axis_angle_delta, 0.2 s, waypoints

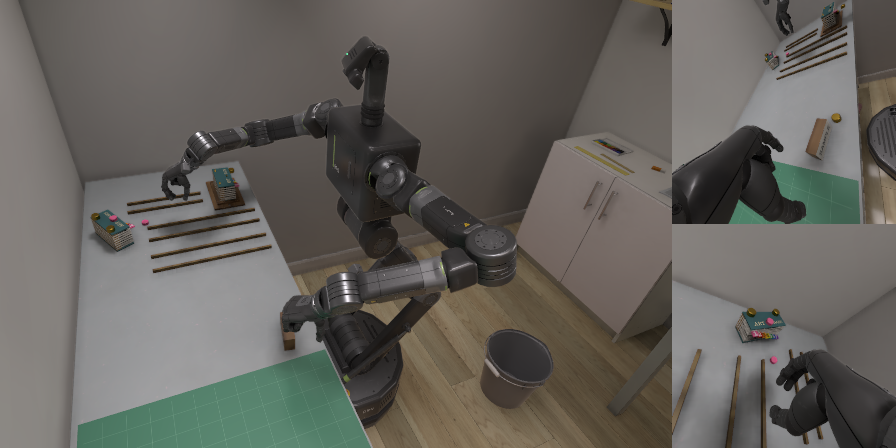R 534 -301 960, -1 0 -100, 87 -49 -1, 28, tips 15 25 124, 24 68 125, 7 68 125, -10 40 66, -22 39 59. L 328 378 967, 0 0 -100, -64 77 0, 52, tips 15 -1 124, 15 -93 125, 6 -44 74, -9 -40 66, -21 -39 60. Base. Camera 567 1019 1811, -34 -72 -61, -92 39 6

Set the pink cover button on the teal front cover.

right position: 5.7 -3.2 -2.8; rotation: -0.28 -0.96 0.05 0.5; gripper: 2.8; thumb: 0.0 0.1 0.0; index: 0.0 0.0 0.0; middle: -0.1 0.0 0.0; ring: 0.0 0.0 0.0; little: 0.0 0.0 0.0
left position: 0.0 0.0 0.0; rotation: -0.72 -0.70 -0.01 0.1; gripper: 5.2; thumb: 0.0 0.0 0.0; index: 0.0 0.0 0.0; middle: 0.0 0.0 0.0; ring: 0.0 0.0 0.0; little: 0.0 0.0 0.0
base: 0.0 0.0 0.0
